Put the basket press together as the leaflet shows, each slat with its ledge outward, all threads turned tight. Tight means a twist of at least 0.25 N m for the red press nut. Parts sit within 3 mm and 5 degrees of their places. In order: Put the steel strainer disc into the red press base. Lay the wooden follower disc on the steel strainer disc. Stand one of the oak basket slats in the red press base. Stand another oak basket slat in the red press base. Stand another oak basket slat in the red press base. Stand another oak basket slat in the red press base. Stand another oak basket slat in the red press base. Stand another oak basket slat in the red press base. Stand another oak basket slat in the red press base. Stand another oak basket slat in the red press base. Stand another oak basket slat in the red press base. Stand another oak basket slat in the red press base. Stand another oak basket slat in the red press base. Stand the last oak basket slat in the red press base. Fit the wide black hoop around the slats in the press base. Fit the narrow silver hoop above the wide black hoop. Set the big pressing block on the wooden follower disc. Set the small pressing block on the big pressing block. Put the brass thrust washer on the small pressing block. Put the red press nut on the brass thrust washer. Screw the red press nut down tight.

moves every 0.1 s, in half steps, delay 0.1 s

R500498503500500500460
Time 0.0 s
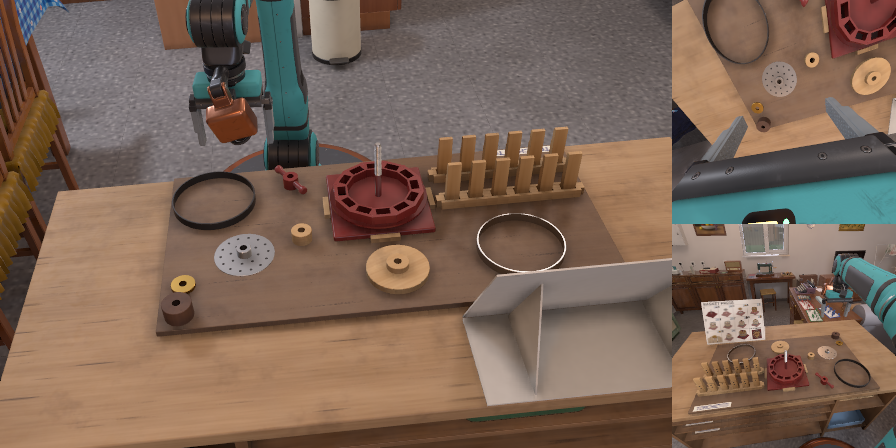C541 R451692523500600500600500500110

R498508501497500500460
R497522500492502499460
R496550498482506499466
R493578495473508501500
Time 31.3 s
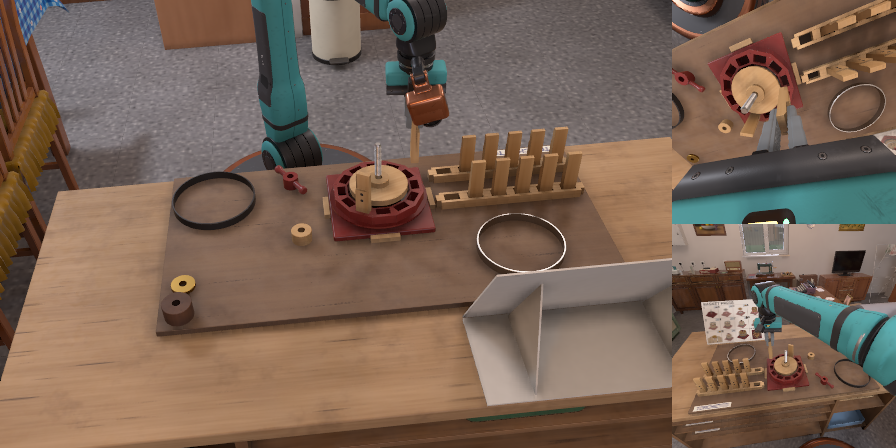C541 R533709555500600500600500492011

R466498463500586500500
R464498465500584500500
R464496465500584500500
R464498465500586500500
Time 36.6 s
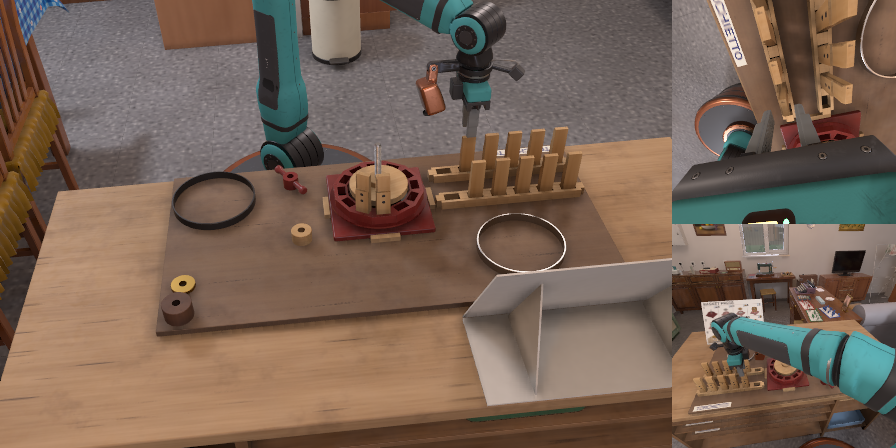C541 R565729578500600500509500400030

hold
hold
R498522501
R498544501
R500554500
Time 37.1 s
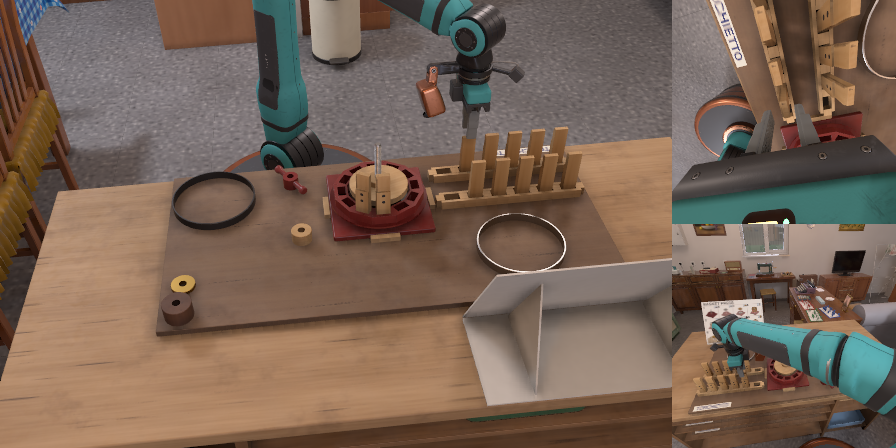C541 R565731578500600500509500400030

R498546501
R498530501
R497514502500500500470
R498504501
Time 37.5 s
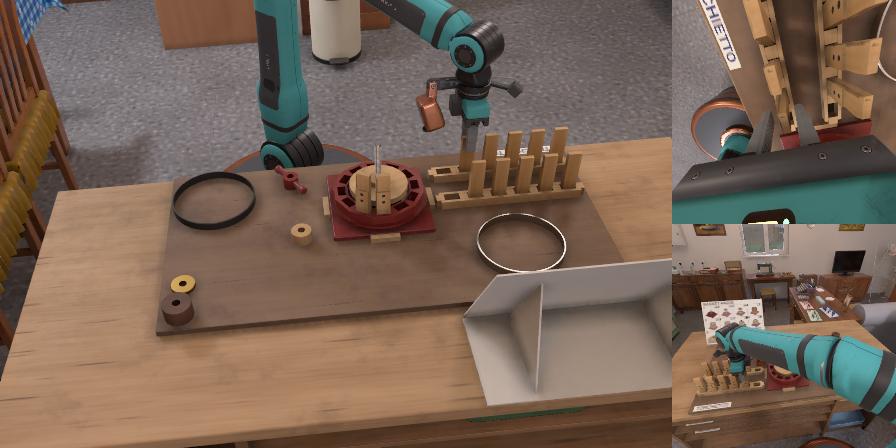C541 R565739578500600500509500400030

hold
hold
R498496501
R498484501
R498464501
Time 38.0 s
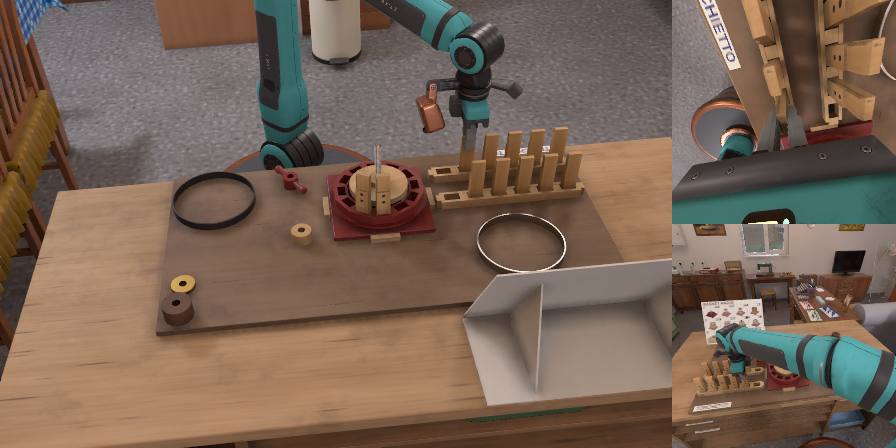C541 R565739578500600500509500400011

R497432502
R497406502500498500500
R492384499500492500500
R482374494500484500500
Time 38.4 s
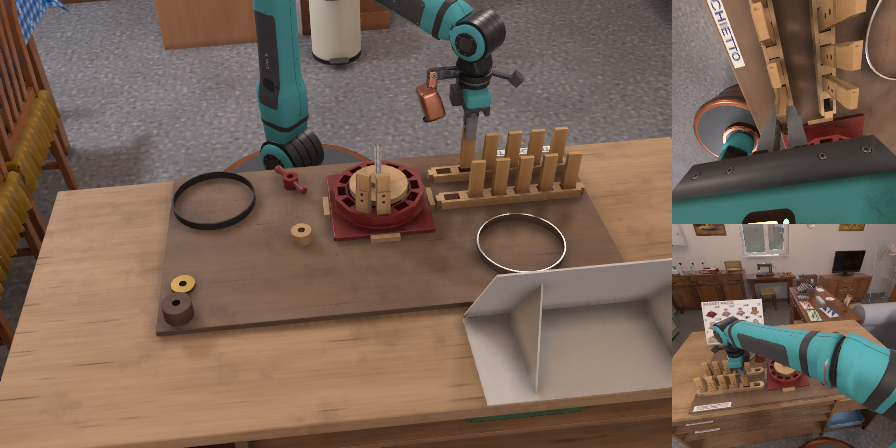C541 R565730578500600500509500400011

R465376485500470500500
R449388477500454500500
R430410466500436500500
R416430459500424500500
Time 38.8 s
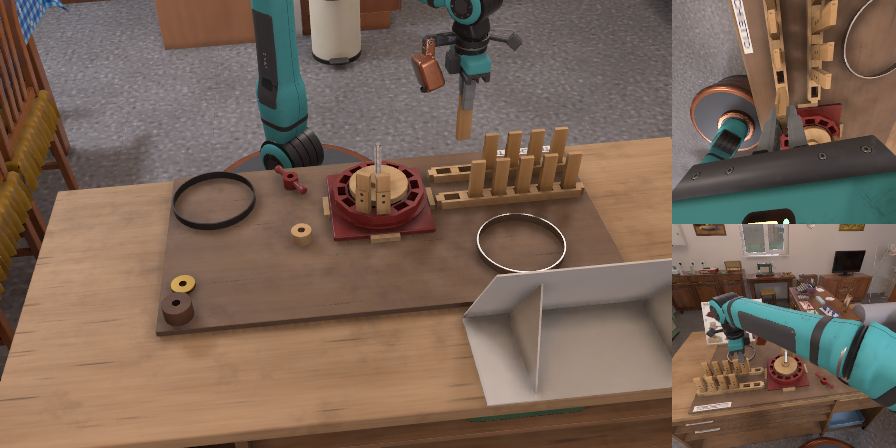C541 R560710576500600500525500403011

R408450455500418500500
R404460454498414501500
R404466454498414501500
R403468452498412501500
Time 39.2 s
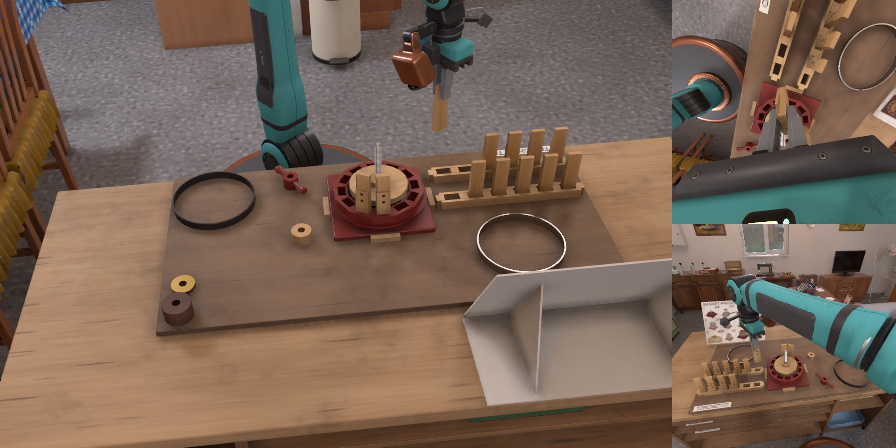C541 R546700568500600501566500425011

R403470452498412501500
R403470452498412501500
R404470454498414501500
R404470454500414500500
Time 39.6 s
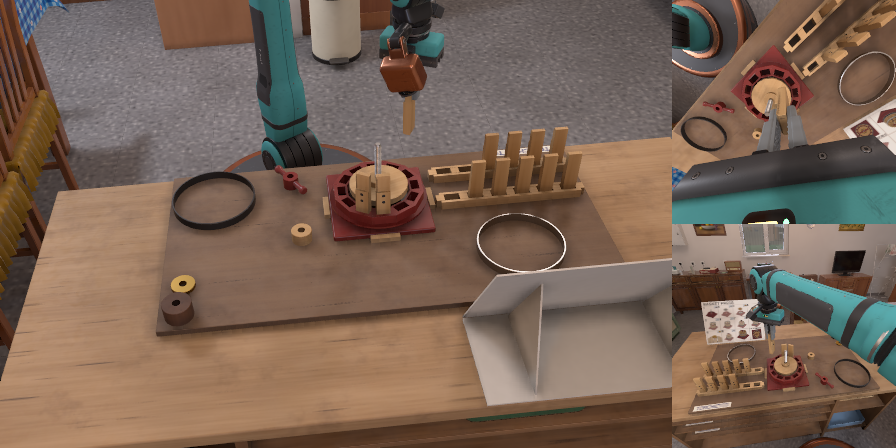C541 R532696561500600500592500461011

R404474454500412500500
R406480452500412500500
R411502456498416501500
R418530461498426501500
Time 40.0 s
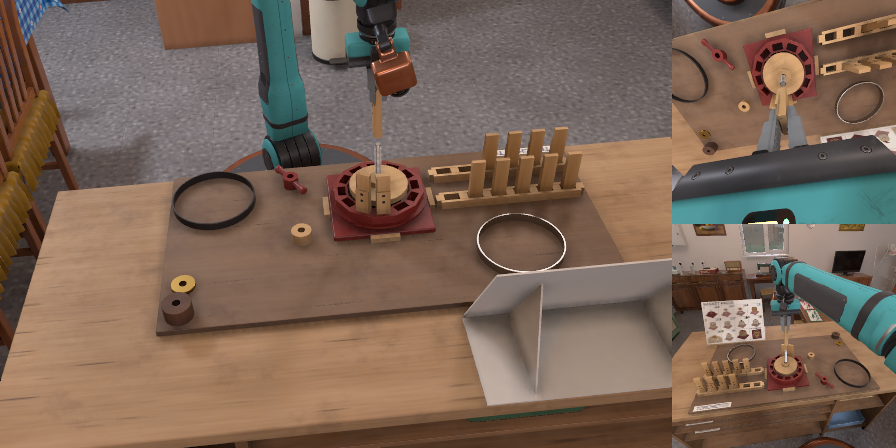C541 R514691552500600500598499518011

R435566470498440501500
R451594477498456501500
R473614488500474500500
R486620496
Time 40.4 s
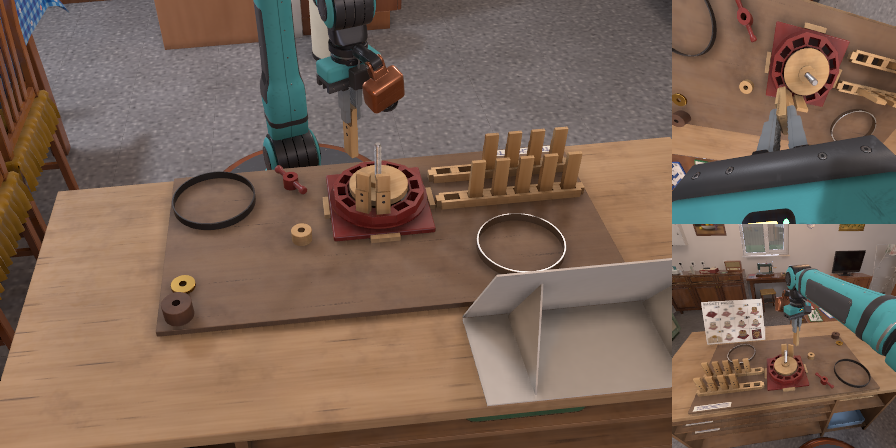C541 R502700546500600500584500553011

R496610501
R498594501
R498566501
R498542501
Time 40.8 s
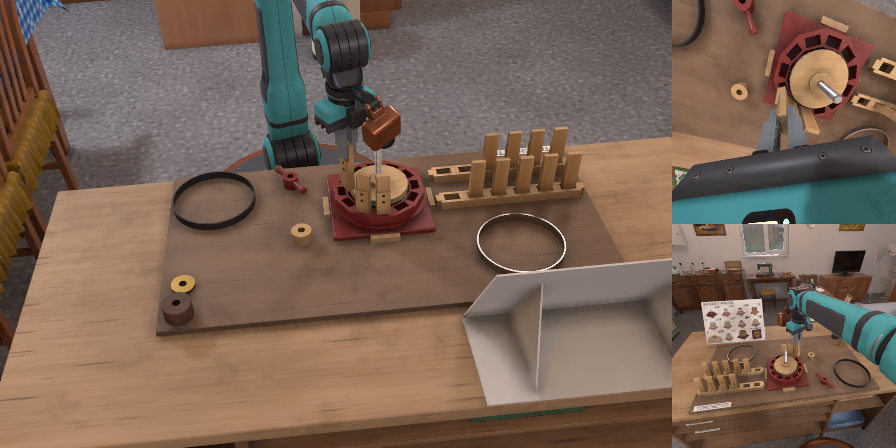C541 R500719545500600501582500558011

hold
R500506503
hold
hold
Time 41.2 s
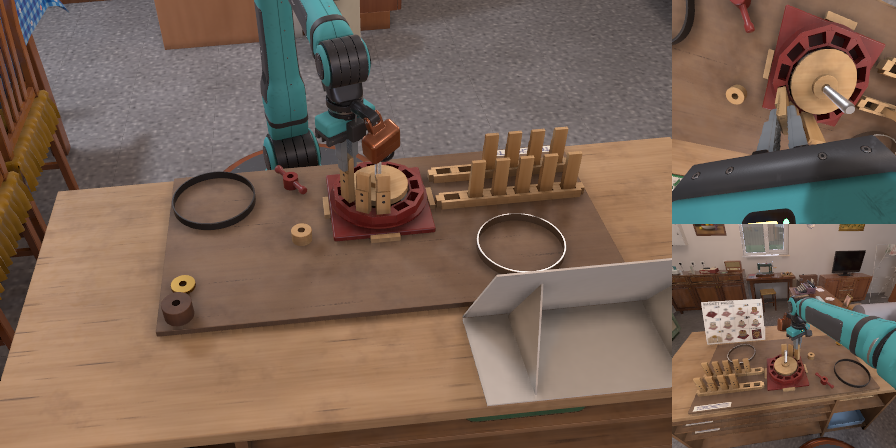C541 R500725545500600500582500558011

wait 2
R498506501498500501500
R500514500
R500524500
R500528500
